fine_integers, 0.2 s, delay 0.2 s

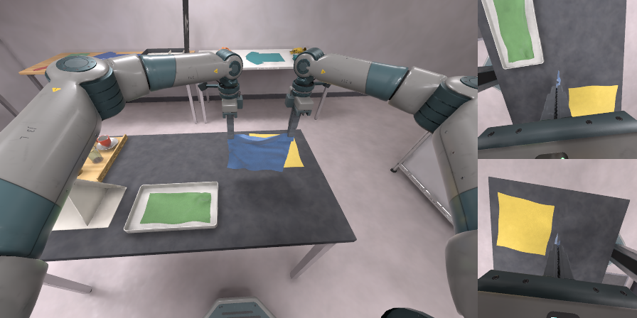R 696 -241 252, 0 0 -100, -100 -1 0, 2. L 695 -1 252, 0 0 -100, 100 0 0, 3. Base. Camera 139 -6 684, 70 -3 -72, -5 -100 0
69574,-24119,25211,-22279,22107,37,206,69522,-111,25188,22155,22261,10,270,0,0,0

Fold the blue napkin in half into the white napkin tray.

69571,-24113,25201,-22279,22111,45,312,69524,-118,25185,22160,22278,-8,348,-17,1,0
